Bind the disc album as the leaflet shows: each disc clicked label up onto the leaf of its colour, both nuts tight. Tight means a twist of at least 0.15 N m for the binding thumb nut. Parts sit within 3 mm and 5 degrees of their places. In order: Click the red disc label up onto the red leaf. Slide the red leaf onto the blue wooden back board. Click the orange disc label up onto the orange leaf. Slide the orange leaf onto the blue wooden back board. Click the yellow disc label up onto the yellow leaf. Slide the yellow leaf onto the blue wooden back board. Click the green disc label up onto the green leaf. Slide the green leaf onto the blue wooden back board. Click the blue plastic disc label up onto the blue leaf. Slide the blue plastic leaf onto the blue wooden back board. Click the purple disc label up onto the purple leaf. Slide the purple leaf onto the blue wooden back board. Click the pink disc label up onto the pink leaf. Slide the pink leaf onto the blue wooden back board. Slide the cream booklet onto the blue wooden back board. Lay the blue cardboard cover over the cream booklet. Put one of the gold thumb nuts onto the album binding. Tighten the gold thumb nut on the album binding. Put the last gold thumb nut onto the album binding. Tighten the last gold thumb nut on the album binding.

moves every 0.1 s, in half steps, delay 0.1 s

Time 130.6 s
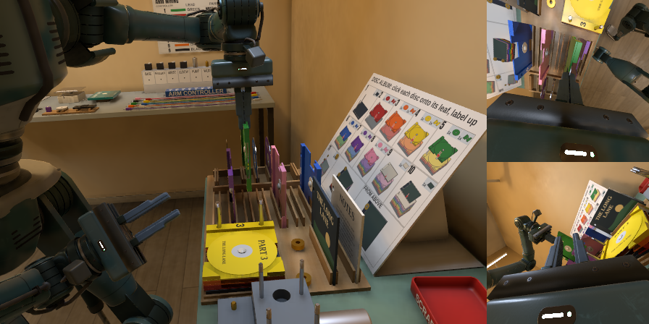C523 R464565376584457533555569452020e406553296 L493549423499600499400499495000e476510495

R475434503438478435500e523424449 L477426477466520510500
R477442503442480441500e520422452 L464454468446530515500
R484452508455486453500 L456474460430538518500
R493464512470490468500 L450482458422542522500e443526559
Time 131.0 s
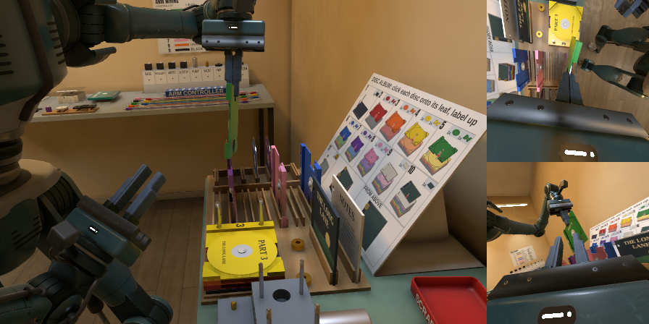C523 R459553377557447563580519443020e411537285 L488536418491597476401493510000e473506500

R501478513485494485500 L449486457422542522500e450522547
R505488509 L451486460425540519500e461528531
R505494504500500500500 L458490465439532516500
L467496471456522512500
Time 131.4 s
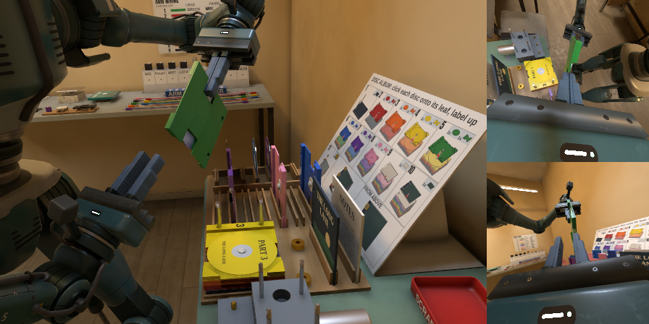C523 R459547379546449573584499446020e413531283 L476532408461562432412496547000e462512510

L481502479478512506500
L490506487
L496504494499500502500
hold
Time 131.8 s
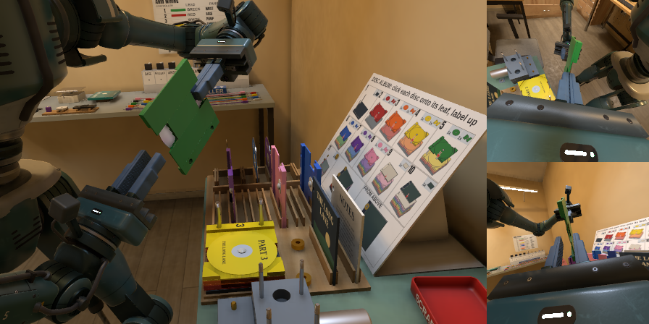C523 R459547379546449573584499446020e413531283 L472532404454551427416500554000e462516509

L500502500
hold
L498500499
hold
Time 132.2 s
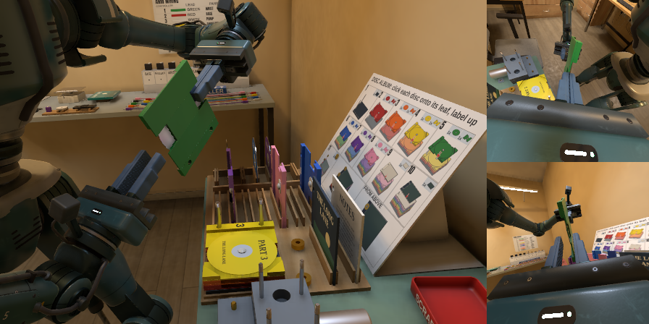C523 R459547379546449573584499446020e413531283 L472532404453550427416499553000e462516509

hold
hold
R505494509500500500496
R509488519
R516482528
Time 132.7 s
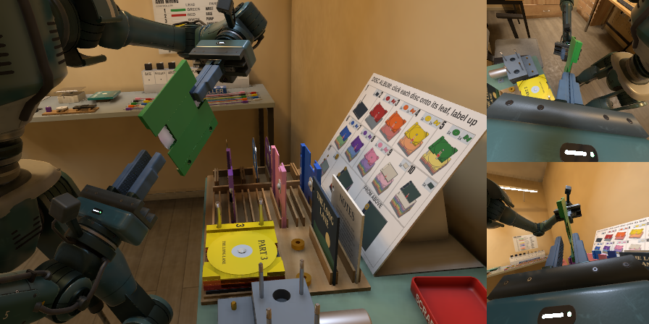C523 R459547379546449573584499446019e413531283 L472532404454550427415499553000e462516509

R519478532
R517482527
R510488517500500500484
R506494507
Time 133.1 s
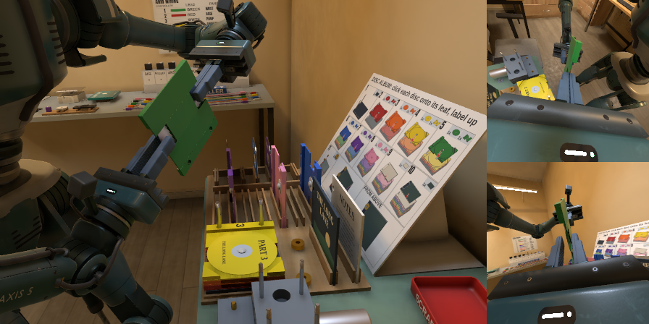C523 R463543386546449573584499446016e417532286 L472532404454550427415499553000e462516509

hold
L500500500
L500500500500500500518
hold
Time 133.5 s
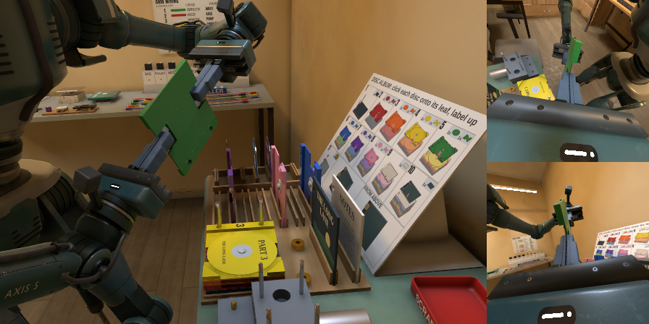C523 R464542387546449573584499446000e417532286 L472532404454550427415500553000e462516509

hold
hold
hold
R497504497501500503500 L505494509
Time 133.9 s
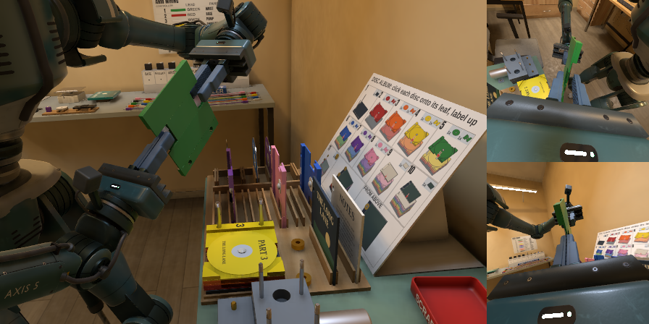C523 R464542387546449573584499446000e417532286 L472532404454550427415500553018e462516509

R498508490504502506500 L511490515
R502514484517504516500e494514504 L518490520505496498500
R510518480530508527500e491530511 L522494520512492496500
R520524478543514542500e483548521 L522502509520486493500
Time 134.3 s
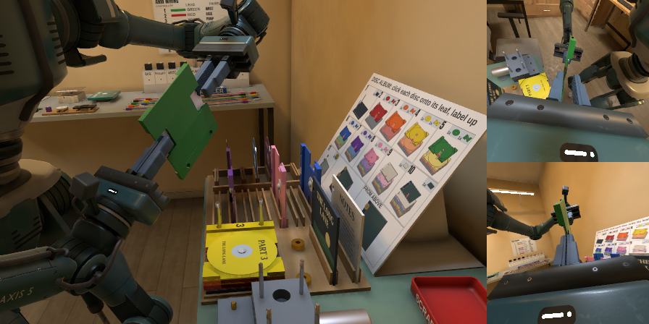C523 R464544385550448569583507445000e416533286 L474531407455552427415499553018e461515510

R528528475556518553500e476558527 L520514499526484494500
R530534474562518560500e475556529 L516520492529482493500
R532538474561518562500e475552529 L517524490532480491500
R531538476559518561500e476544527 L515522489532480491500
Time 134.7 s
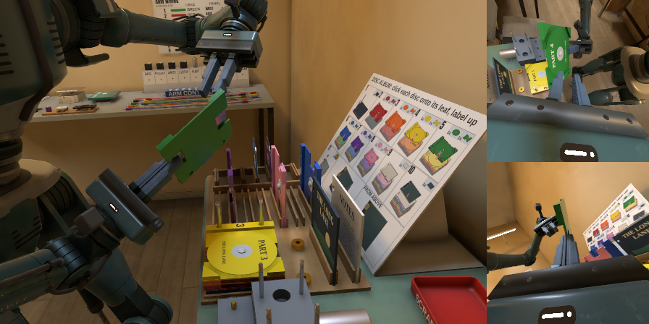C523 R469550380576450542565556449000e412544291 L479533408465566434409495542018e463512509

R529540477562520560500e479538526 L515522491532480491500
R526544478560518559500e481532525 L516522492532480491500
R525548482555516555500e485526520 L516522494532480491500
R524554488543514542500e492522520 L516522494530480491500
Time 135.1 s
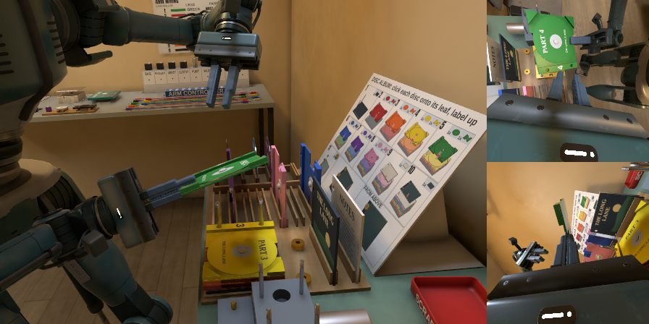C523 R475559375597478513524594477000e407553297 L482538406479582447404492527018e469511503

R521558496529510529500e496518520 L516522494530480491500
R515556500515504515500e498514516 L514520493532480491500
R509544504 L514520493531480493500
R506530502499500502500 L514518493529482493500
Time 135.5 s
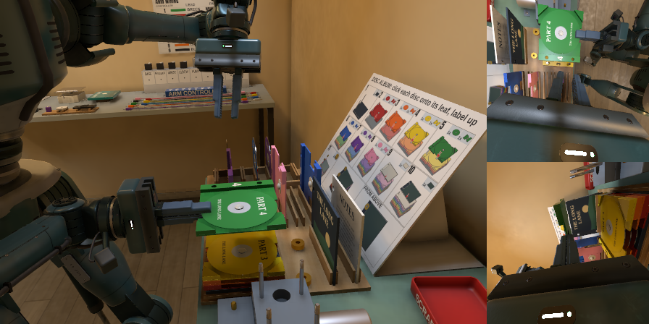C523 R480571373600500503500600500000e406557301 L485542404491593466401494510018e476509495

R502516501 L513516495526484494500
R500506500500500500500 L508512497519488495500
L505508498512492496500
hold
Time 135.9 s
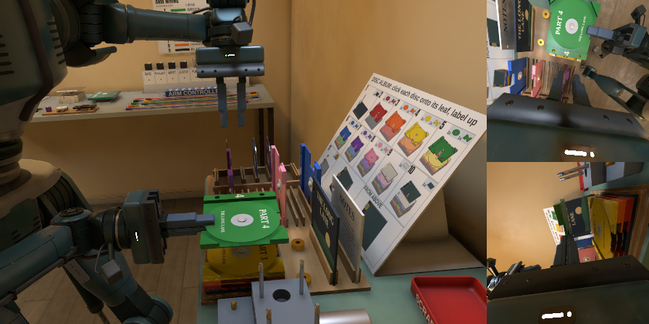C523 R480576373600500502500600500000e405558302 L488546403498598482400498499018e481508486

L501502498503498499500
L500502500
L500500500
hold
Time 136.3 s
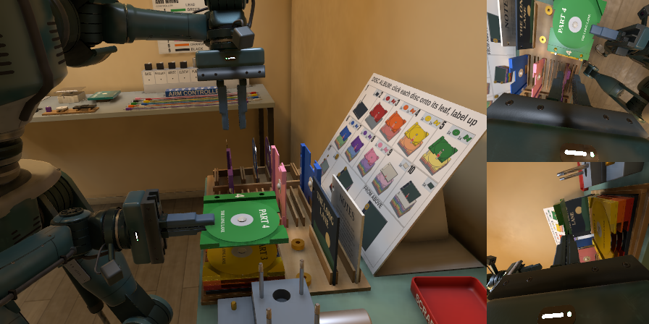C523 R480576373600500502500600500000e405558302 L488546403500599486400499496018e482508484

hold
R500500504 L502504520502500501500
R500500506 L509508547
R499500513 L516512582504500500500
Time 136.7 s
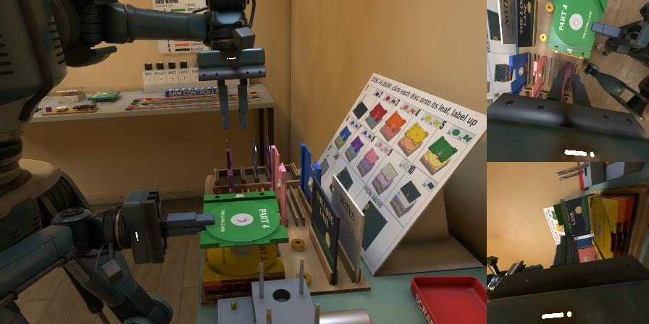C523 R480576374600500502500600500000e406558302 L489547406500599487400499496018e482508485

R500500515 L520516608507500499500
R499502513500498500500 L521520626509500499500
R499504508 L524522631511500500500e429482588
R500508504 L523522633511500500500e424480579
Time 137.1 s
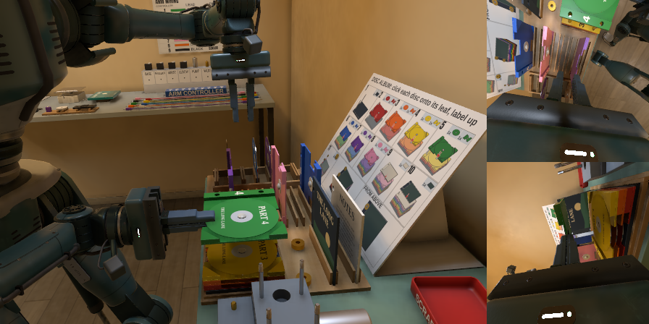C523 R480576377600500503500600500000e406559304 L493551430500600492400500496018e471507502

R500512500 L525522632509500499500e421482571
R500514500 L522530619508500501500
R500516500 L519542601508500501500
R500514500 L513556564
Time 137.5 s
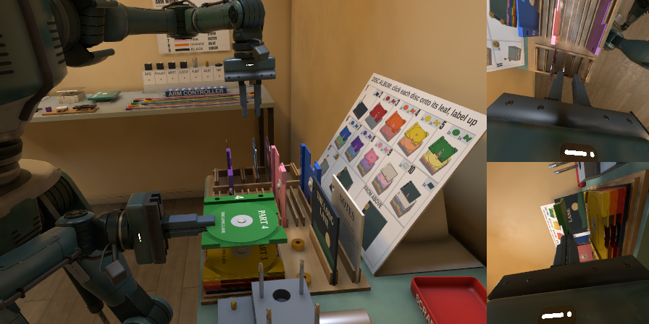C523 R480579377600500503500600500000e406559305 L498557457499600498400499496018e454503517

R500512500 L508560534
L504544512
R500504500 L501524503
L501510498
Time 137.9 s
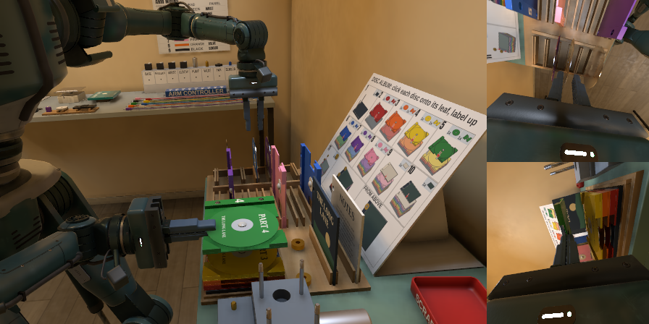C523 R480581377600500503500600500000e406560306 L499567464499600499400499496018e450504520

L500506500
R500502500
hold
hold
L499510497500500500497
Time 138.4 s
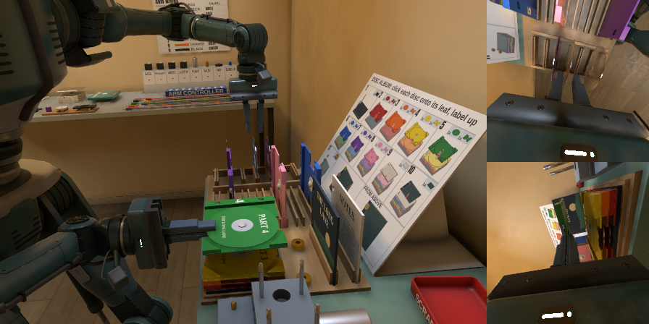C523 R480581377600500503500600500000e405560306 L499568463499600500400499496018e450504520

L498520499
L500530500502500501507
L500536500
L500530500
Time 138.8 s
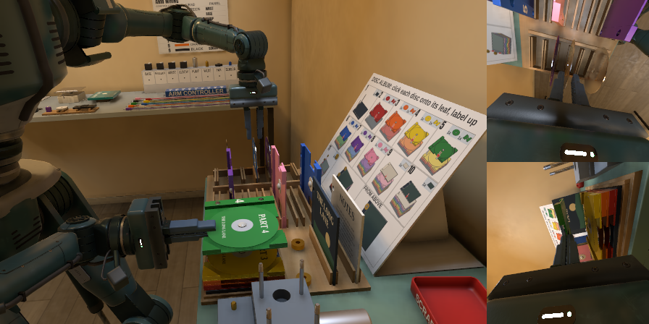C523 R480581377600500503500600500000e405560306 L499572463499600500400499496015e450505519

L500520500500500500485
L500510500
hold
hold
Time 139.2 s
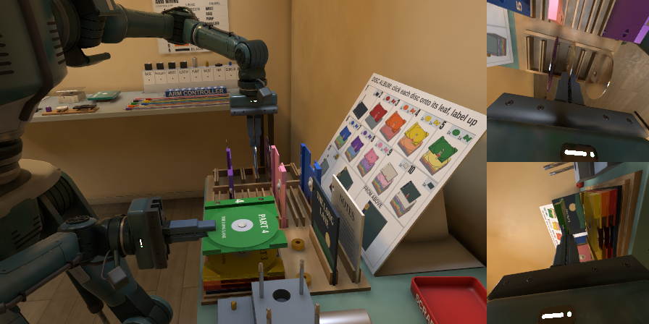C523 R480581377600500503500600500000e405560306 L499577463499600500400499496001e451506519

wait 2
L500498500
L500490500
L500478500
L500458500
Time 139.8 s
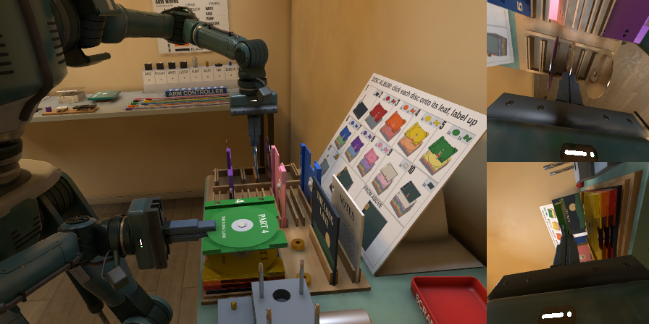C523 R480581377600500503500600500000e405560306 L499577463499600501400499496000e451506519

R502502501 L500434500
L500412500
R499502502 L501398498
L506396492500500500500
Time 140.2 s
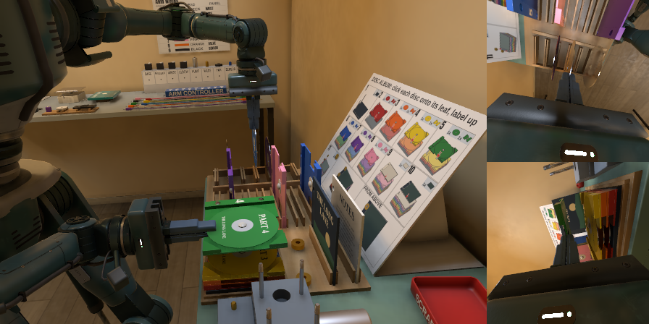C523 R480581377600500503500600500000e405560306 L499563463499600500400499496000e450503520

R497500501 L511406479499500497500
R498500499 L526432452e553494466
L541460428500500496500
R501502498 L552480407500500494500
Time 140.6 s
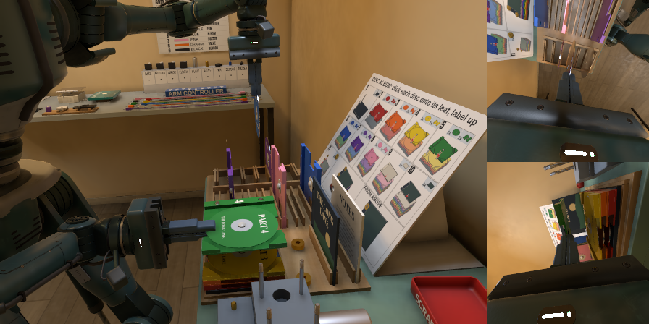C523 R480581377600500503500600500000e405560306 L502543458501600500400501496000e455502517

R503502497 L555494397501500492500
L556502396501500492500
R503502499 L554508401499500491500
R501498503 L546528420499500493500
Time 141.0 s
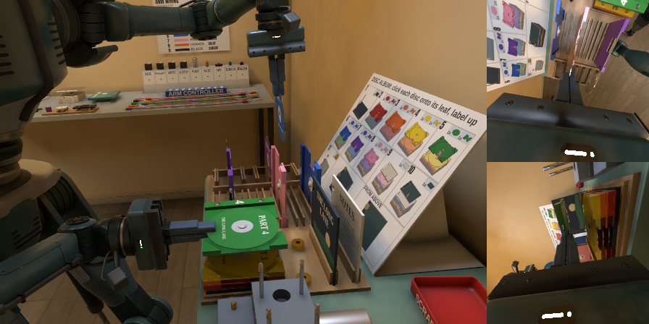C523 R480581377600500503500600500000e405560306 L512541440505600501400505496000e473503500

L536548444500500496500
L524562473
L513560490499500497500
L506544500
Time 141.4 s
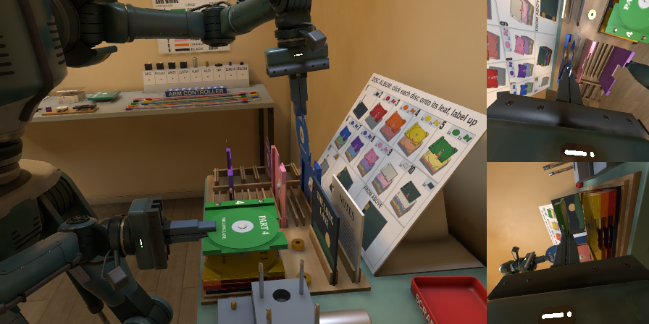C523 R480581377600500503500600500000e405560306 L522550424509600501400509496000e480507489

R500500500 L504524502
L502510501
L500504500
hold
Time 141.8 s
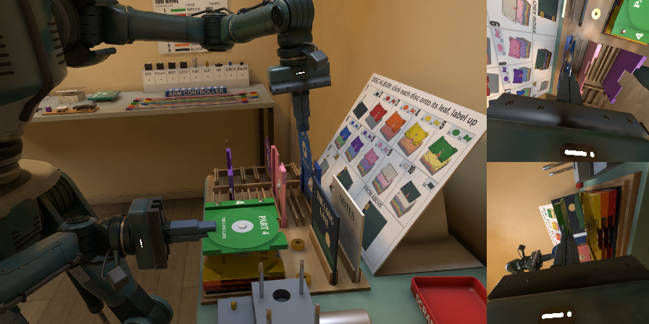C523 R480581377600500503500600500000e405560306 L522556424510600501401510496000e479510489

hold
hold
R500508500e506498502 L500508500
R500518500 L502516501
R500528500 L502530501
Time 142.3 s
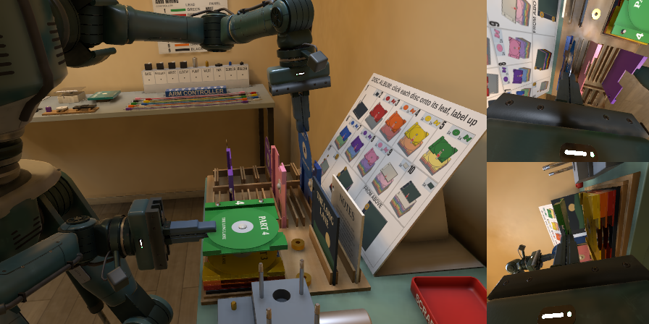C523 R480582377600500503500600500000e406560306 L522557424510600500401510496000e479510489

R499534502499500502500 L502540501
R499530502501500503500 L504550502e498512499
R500524500501500503500 L506554500
R500514500 L506552500
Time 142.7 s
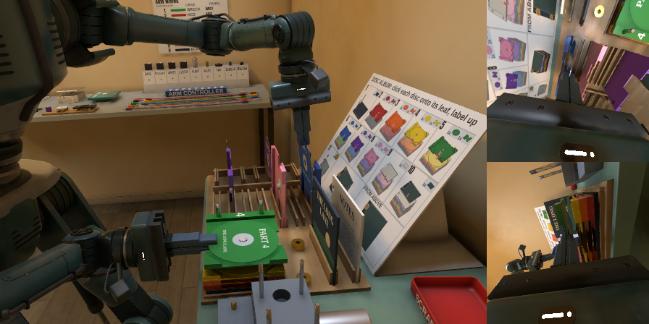C523 R480588377600501503499600500000e405562308 L523565425510600501401510496000e479513489

R500506500499500502514 L504548500500498500500
R500500500499500502507 L506534500501498503500
L508520501500500506500
R498498499 L508510501500500511500
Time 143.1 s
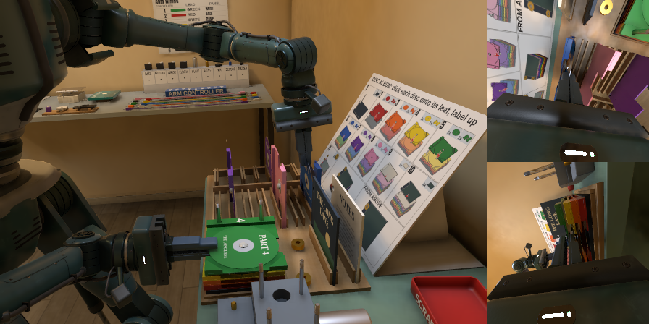C523 R480590377600503503497600500004e405562308 L524575425509600501401509495000e479516488

R492498499 L511504500499500513500
R481500499 L512498498500500511500
R472500499 L511498500501500509500
R468500500e489500495 L511500500500500506500
